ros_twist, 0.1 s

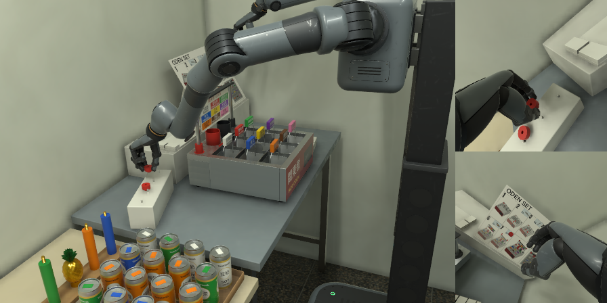R 600 -388 415, 0 0 -100, 100 -2 0, 36, tips 16 20 124, 26 73 125, 6 73 125, -13 40 66. L 707 217 130, 0 1 -100, -100 3 0, 19, tips 17 -28 123, 25 -63 125, 6 -64 125, -13 -40 61. Base. Camera -81 1285 741, 39 -83 -40, -91 -40 -5

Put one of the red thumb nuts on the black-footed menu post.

right_twist: {linear: {x: 0.000, y: 0.000, z: 0.000}, angular: {x: 0.00, y: 0.00, z: 0.00}}
right_gripper: {position: 0.036}
right_thumb: {thumb_x: 0.000, thumb_y: 0.000, thumb_z: 0.000}
right_index: {index_x: 0.000, index_y: 0.000, index_z: 0.000}
right_middle: {middle_x: 0.000, middle_y: 0.000, middle_z: 0.000}
right_ring: {ring_x: 0.000, ring_y: 0.000, ring_z: 0.000}
left_twist: {linear: {x: -0.001, y: 0.003, z: 0.279}, angular: {x: 0.00, y: -0.02, z: 0.04}}
left_gripper: {position: 0.004}
left_thumb: {thumb_x: 0.000, thumb_y: -0.013, thumb_z: 0.001}
left_index: {index_x: 0.000, index_y: 0.000, index_z: 0.000}
left_middle: {middle_x: 0.000, middle_y: 0.000, middle_z: 0.000}
left_ring: {ring_x: 0.000, ring_y: 0.000, ring_z: 0.000}
cmd_vel: {linear: {x: 0.000, y: 0.000}, angular: {z: 0.00}}
